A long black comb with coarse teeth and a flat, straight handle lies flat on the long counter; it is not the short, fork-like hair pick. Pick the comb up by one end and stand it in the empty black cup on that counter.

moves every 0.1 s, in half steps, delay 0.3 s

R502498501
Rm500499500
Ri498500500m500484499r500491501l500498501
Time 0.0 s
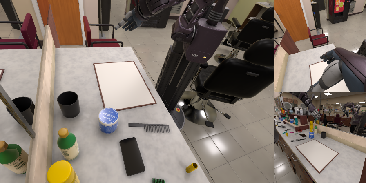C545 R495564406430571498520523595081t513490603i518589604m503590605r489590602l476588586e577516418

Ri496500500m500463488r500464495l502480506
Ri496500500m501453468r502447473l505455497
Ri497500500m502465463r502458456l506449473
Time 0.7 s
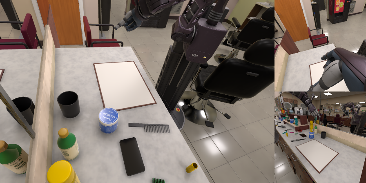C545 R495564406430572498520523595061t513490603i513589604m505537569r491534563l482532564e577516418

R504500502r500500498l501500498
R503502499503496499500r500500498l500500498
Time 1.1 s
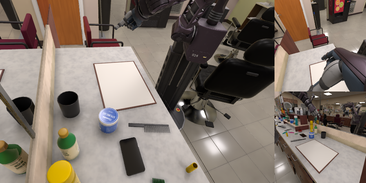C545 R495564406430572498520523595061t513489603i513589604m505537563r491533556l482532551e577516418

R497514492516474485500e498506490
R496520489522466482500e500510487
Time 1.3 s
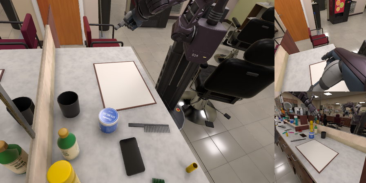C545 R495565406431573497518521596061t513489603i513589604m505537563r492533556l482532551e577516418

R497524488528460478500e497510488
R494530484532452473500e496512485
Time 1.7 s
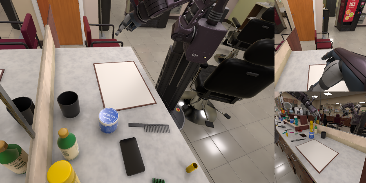C545 R494569403441581495499506600061t513489603i513589604m505537563r492533556l482532551e577518416

R491548476545428466500e496518480
R488556470549420466500e496522476
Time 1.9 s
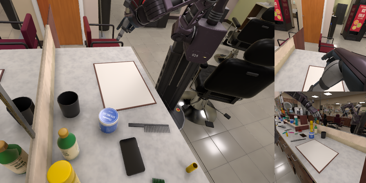C545 R493572402451587495481495598061t513489603i513589604m505537563r492533556l482532551e576519414

R486566460551408466500e493524472
R483580446552394469500e494528471
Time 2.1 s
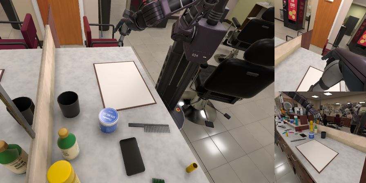C545 R493577399462592498458484589061t513489603i513589604m505537563r492533556l482532551e576521412

R487588434547388476500e494530471
R493588426538388485500e494532471
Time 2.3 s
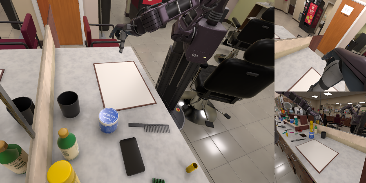C545 R491584396473596505432477569061t513489603i513589604m505537563r492533556l482532551e575523410

R504586425529392489500e496532471
R517582426521396492500e495530473
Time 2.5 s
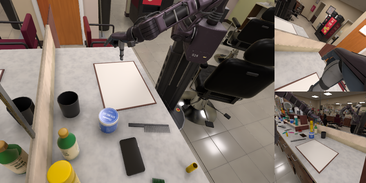C545 R490592390479597512410476535061t513489603i513589604m505537563r492533556l482532551e575526407

R529578428518398495500
R542574434513400500500e495530478
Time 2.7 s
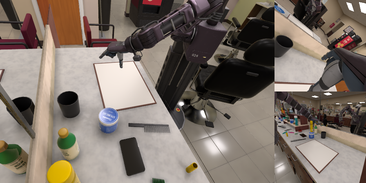C545 R489601383478596515403478497061t513489603i513589604m505537563r492533556l482532551e574530404

R552570440511404501500
R559562446505408504500
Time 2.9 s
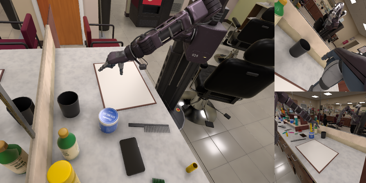C545 R491609375475596513409481463061t513489603i513589604m505537563r492533556l482532551e574532401

R563554455498416504500e491530481
R568546463494422504500e490526484
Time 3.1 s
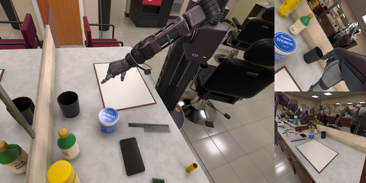C545 R496616369471595509426483435061t513489603i513589604m505537563r492533556l482532551e574536399

R569538470490430502500e486524487
R568528477487440500500
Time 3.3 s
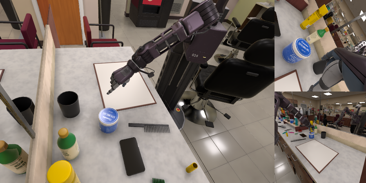C545 R502622364468595500448483416061t513489603i513589604m505537563r492533556l482532551e574539397

R564522481485450500500
R560514486484456497500
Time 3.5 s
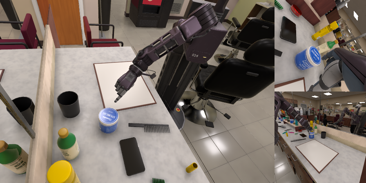C545 R508626360468594490470480407061t513489603i513589604m505537563r492533556l482532551e573541396

R553510491484464497500
R544506496485470495500e490516493
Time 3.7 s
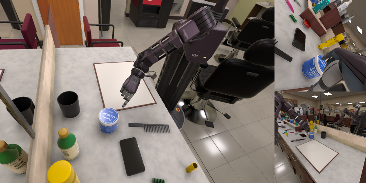C545 R515628358471594480487476404061t513489603i513589604m505537563r492533556l482532551e573543394

R536502499486478496500e494516493
R527500499491484496500
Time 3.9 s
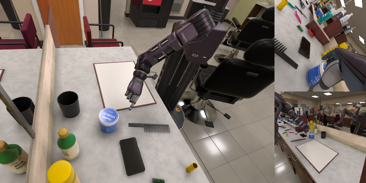C545 R520629357475593472499471404061t513489603i513589604m505537563r492533556l482532551e571545394

R518498500495490497500
hold
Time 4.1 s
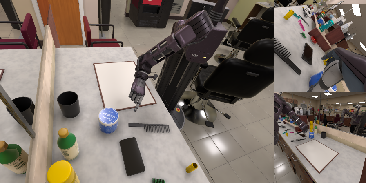C545 R523630356478591466506466406061t513489603i513589604m505537563r492533556l482532551e571547393

R504500502
hold
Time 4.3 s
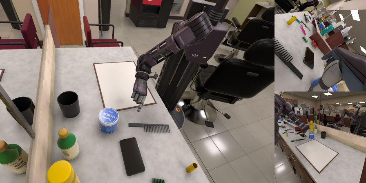C545 R525629356481591463510464407061t513489603i513589604m505537563r492533556l482532551e571547393

hold
hold
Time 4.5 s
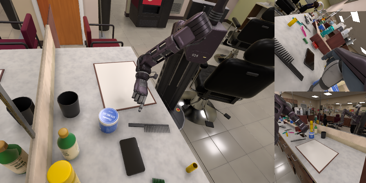C545 R526630356481591463510464407061t513489603i513589604m505537563r492533556l482532551e571547393

hold
hold
R503496504
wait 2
R504498502
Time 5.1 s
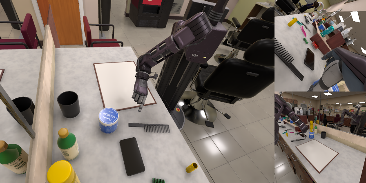C545 R526630356481591463510464407061t513489603i513589604m505537563r492533556l482532551e571547393

hold
Rt500502501i500498501
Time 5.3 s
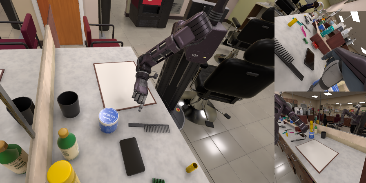C545 R526629356481591463510464407061t513489603i513589604m505537563r492533556l482532551e571547393

R501502498503500499500t500509500i500491499
R499506493505500498500t500512496i500489497
R498514486511500494500t500512494i500487490
R496522480518500491500i500489488
